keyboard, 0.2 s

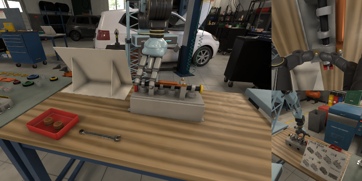R 83 236 587, -2 100 0, -41 0 -91, 12, tips 0 -19 158, 30 122 160, 0 17 160, -30 124 157. Base. Camera 394, 0 47 88, 100 0 0

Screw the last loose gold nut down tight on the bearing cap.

> thumb 0 1 0
